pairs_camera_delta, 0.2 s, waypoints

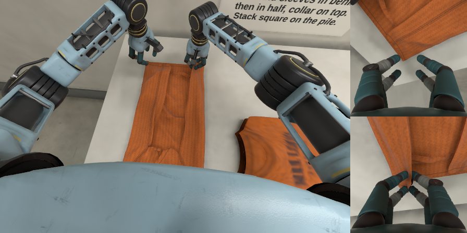R 86 -230 687, 1 29 96, -97 -24 8, 0, tips 19 -7 132, 19 8 132, -19 7 132, -19 -8 132. L -111 -236 618, 1 21 98, -62 77 -15, 32, tips 18 24 131, 19 -24 131, -19 -24 131, -19 24 131. Base. Head 6 66. Camera 1391, 0 -40 -91

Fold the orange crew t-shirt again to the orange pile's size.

R: position x=-12 y=-2 z=+3 rotation rx=+0.4 ry=-0.7 rz=-3.0 thumb thumb_x=+0 thumb_y=+24 thumb_z=-15 index index_x=+0 index_y=-33 index_z=-23 middle middle_x=+0 middle_y=-33 middle_z=-23 ring ring_x=+0 ring_y=+34 ring_z=-23 | L: position x=+0 y=+0 z=+0 grip=+1 thumb thumb_x=+0 thumb_y=+0 thumb_z=+0 middle middle_x=+0 middle_y=+0 middle_z=+0 ring ring_x=+0 ring_y=+0 ring_z=+1 | base forward=+0 left=+0 turn_left=+0.0 | head pan=+0.0 tilt=-0.1
